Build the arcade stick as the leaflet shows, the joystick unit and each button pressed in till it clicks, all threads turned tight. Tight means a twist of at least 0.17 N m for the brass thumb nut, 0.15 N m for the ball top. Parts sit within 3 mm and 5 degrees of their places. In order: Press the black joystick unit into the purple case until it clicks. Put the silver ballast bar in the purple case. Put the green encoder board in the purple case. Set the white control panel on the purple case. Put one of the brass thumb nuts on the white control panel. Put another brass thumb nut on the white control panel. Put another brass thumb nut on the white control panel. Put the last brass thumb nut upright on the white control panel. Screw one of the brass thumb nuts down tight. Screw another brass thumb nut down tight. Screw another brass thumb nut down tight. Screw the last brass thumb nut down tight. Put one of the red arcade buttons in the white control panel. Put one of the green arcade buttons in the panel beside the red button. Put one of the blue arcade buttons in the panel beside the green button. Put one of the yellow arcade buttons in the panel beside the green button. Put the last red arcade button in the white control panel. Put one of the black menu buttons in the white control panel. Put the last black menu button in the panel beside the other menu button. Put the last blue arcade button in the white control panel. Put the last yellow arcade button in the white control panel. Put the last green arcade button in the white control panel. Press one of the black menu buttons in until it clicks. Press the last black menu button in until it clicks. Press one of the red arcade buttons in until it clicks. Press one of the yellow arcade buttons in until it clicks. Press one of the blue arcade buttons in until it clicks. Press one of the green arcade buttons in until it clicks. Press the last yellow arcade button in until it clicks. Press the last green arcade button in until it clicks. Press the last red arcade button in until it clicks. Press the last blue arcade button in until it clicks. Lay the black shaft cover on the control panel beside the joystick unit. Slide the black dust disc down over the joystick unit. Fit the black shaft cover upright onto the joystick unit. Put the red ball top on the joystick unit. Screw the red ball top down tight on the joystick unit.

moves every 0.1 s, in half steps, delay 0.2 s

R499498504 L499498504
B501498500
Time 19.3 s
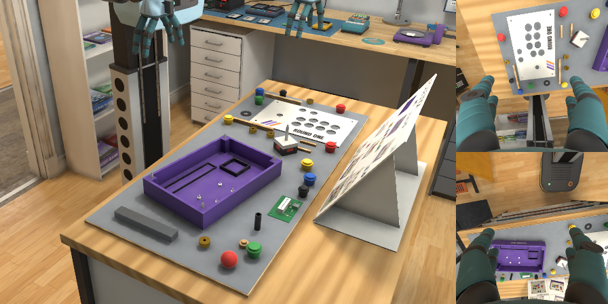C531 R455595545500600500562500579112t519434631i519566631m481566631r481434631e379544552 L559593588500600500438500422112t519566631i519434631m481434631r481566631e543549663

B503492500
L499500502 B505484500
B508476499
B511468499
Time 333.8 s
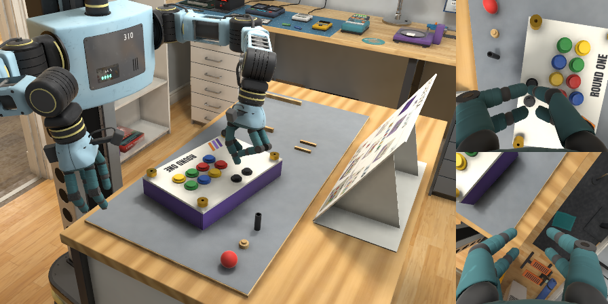C531 R438632428520598502512500401044t518470631i519530631m481530631r481470631e354593446 L508638475483596475417500555000t502499632i519487606m481488605r481513606e513591566

L499558504499500498500
L501548504
L501528504
hold
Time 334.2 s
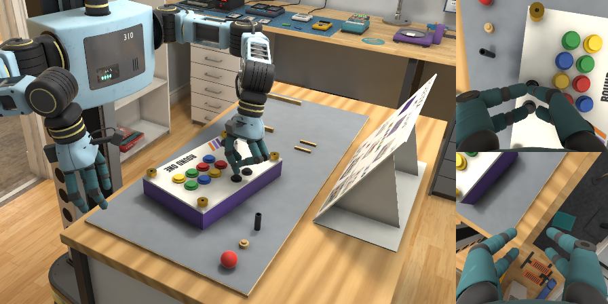C531 R438632428520598502512500401044t518470631i519530631m481530631r481470631e354593446 L508647475484596475417500555000t502499632i519487606m481488605r481513606e513595566

L503502501t500500501
L508490504t499503501
L527488528t499502501
L545492554t499502501
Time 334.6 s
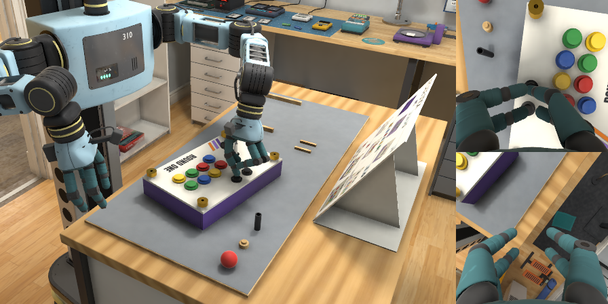C531 R438632428520598502512500401044t518470631i519530631m481530631r481470631e354593446 L508647476484596475417501555000t502499632i519487606m481488605r481513606e513595566

L538506552t500501500
L520518531
L504520511
L503516503t499501500
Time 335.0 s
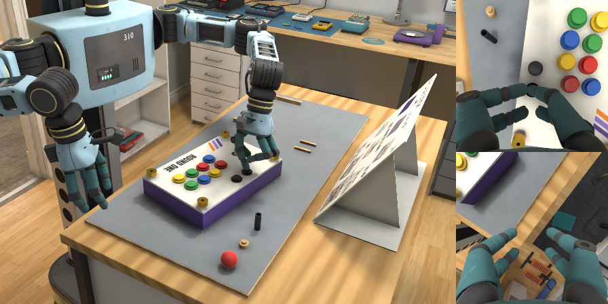C531 R438631429520598502512500401044t518470631i519530631m481530631r481470631e354593446 L514647483484595474417501555000t502499632i519487606m481488605r481513606e517596573

L505502502t499501500
L499490504t499503501
L472486516t499501500
L439488531t499502501e510484522
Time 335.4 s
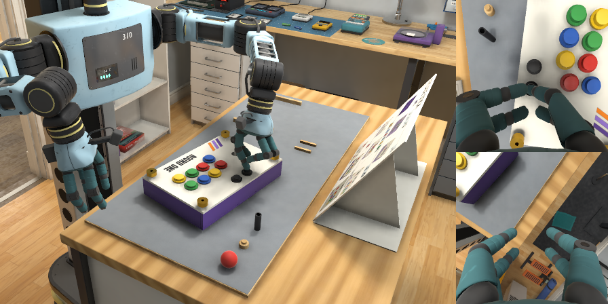C531 R438632428520598502512500401044t518470631i519530631m481530631r481470631e354593446 L515647483484596475417501555000t502498632i519487606m481488605r481513606e517596573

L414492539
L414496539t500500501
L442512527t500499500
L473526514
